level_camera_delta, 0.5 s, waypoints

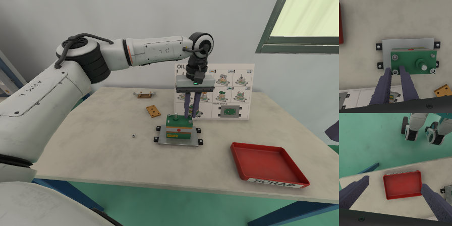R 370 157 112, -1 100 0, -92 -1 40, 128. L 88 308 379, 0 100 0, -100 0 -4, 21. Base. Head 24 38. Camera 430, 0 62 78, 100 0 0

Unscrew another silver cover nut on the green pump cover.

R500500500 L500500500501596500479 E500500
